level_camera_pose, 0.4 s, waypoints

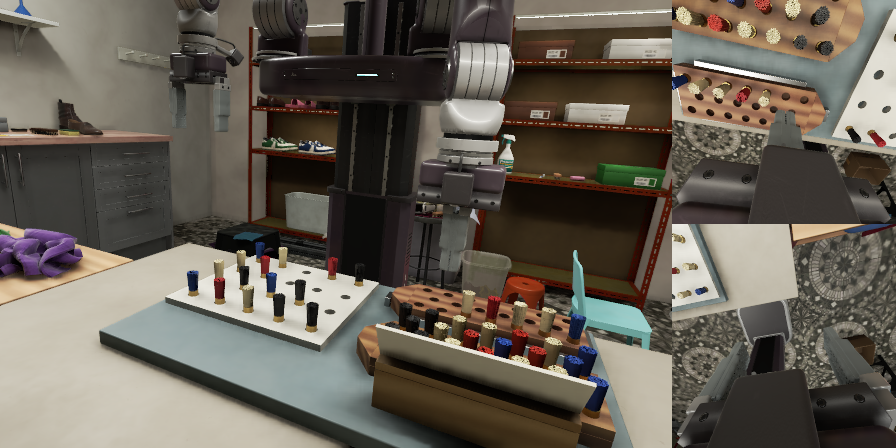R -261 21 779, 0 100 0, -91 0 42, 94. L 157 162 476, 0 100 -1, -91 0 41, 0. Base. Camera 270, 2 25 97, 100 -6 0
R435505445500600500409500542094 L539541369500600499409500541000 B500500500

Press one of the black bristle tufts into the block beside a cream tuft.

L515544389500600499409500541025
